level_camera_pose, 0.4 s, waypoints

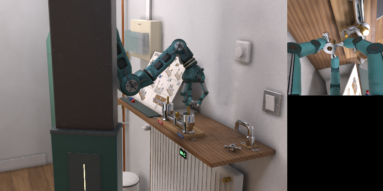R 214 391 1453, 0 100 1, -92 0 38, 39, tips 0 -29 152, 24 14 151, -24 14 151. Base. Camera 1458, 0 24 97, 100 0 0
R553598613500600501408500538039t500500500i500500500m500500500 B500500500

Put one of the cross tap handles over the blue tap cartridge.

R546587593500600500406500535025t500525488i470483482m530482482
